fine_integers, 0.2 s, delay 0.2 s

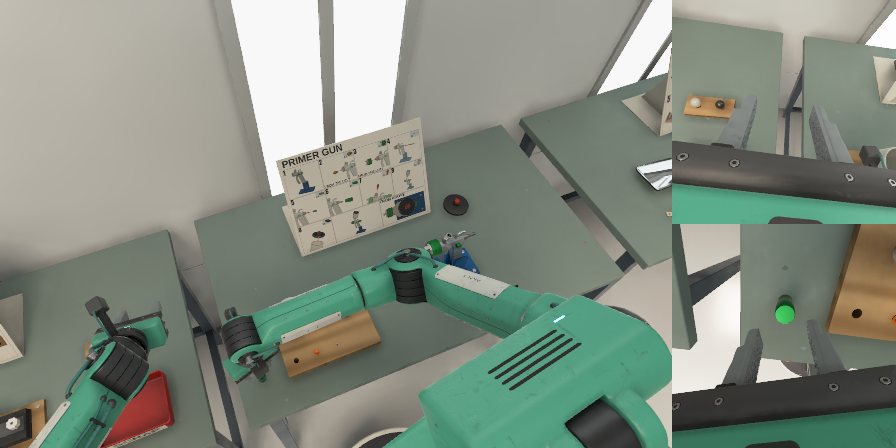R 476 185 89, -1 1 -100, 11 -99 -1, 45. L 616 325 337, 74 -20 -64, -27 -96 0, 53. Base. Camera 114 189 1180, 46 -29 -84, -55 -84 -1
47638,18485,8919,-31268,-1773,79,4497,61580,32467,33719,27258,-3688,12670,5311,0,0,0

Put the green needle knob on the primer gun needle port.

47661,18491,8078,-31265,-1774,81,4497,61582,32464,33725,27271,-3700,12673,5311,-3,-5,1
